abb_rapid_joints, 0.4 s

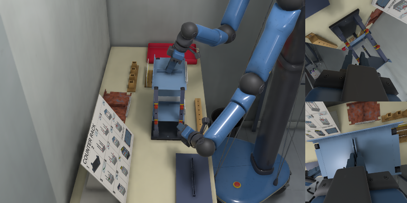R joints -39 20 101 -17 -105 41, 512 54 327, 36 -6 -93, -14 -99 1, 10. L joints 40 23 44 60 -103 9, 480 304 175, 24 -90 -36, 70 -10 70, 24. Torso joints 832. Base. Camera 717 1419 1246, -7 -77 -63, -100 10 0
T_ROB_R: MoveAbsJ [-39.0,19.8,100.5,-16.7,-104.9,40.6], vmax, fine, tool0;
T_ROB_R: g_MoveTo 9.7;
T_ROB_L: MoveAbsJ [39.9,22.8,44.0,59.9,-102.8,9.4], vmax, fine, tool0;
T_ROB_L: g_MoveTo 24.4;
Set_torso [831.5];
Set_base [0.0,0.0,0.0];

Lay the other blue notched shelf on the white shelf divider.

T_ROB_R: MoveAbsJ [-39.1,16.9,95.0,-16.3,-96.8,43.1], vmax, fine, tool0;
T_ROB_R: g_MoveTo 0.4;
T_ROB_L: MoveAbsJ [39.9,22.7,44.1,59.9,-102.8,9.4], vmax, fine, tool0;
